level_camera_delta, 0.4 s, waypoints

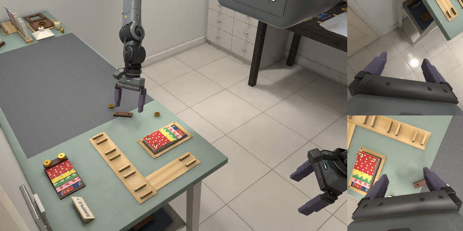R -196 736 937, -16 90 -41, -93 0 36, 94. L 317 657 461, -48 88 4, 11 1 99, 94. Base. Camera 830, -1 64 77, 100 2 0

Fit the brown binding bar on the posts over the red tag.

R461525550500476500500 L500500500 B500500500
